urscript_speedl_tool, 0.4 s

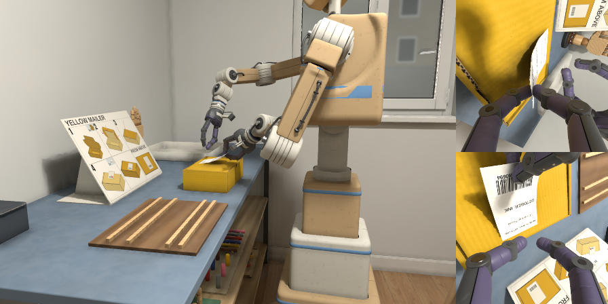R -85 221 1369, -27 84 -47, -42 -54 -73, 11, tips 0 -14 146, 0 13 146. L -6 250 1327, -57 52 64, -57 -81 15, 0, tips 0 7 146, 0 -5 146. Base. Camera 362, 0 18 98, 100 1 0

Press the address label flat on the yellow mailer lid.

speedl(in_tool([0.007, 0.035, 0.039, 0.01, -0.01, 0.00]), a=5) # right
rq_move(232) # right
set_thumb([0.000, 0.000, 0.000]) # right
set_index([0.000, 0.000, 0.000]) # right
speedl(in_tool([0.004, -0.009, 0.002, 0.03, 0.01, -0.02]), a=5) # left
rq_move(255) # left
set_thumb([0.000, 0.000, 0.000]) # left
set_index([0.000, 0.000, 0.000]) # left
set_base([0.000, 0.000, 0.000])
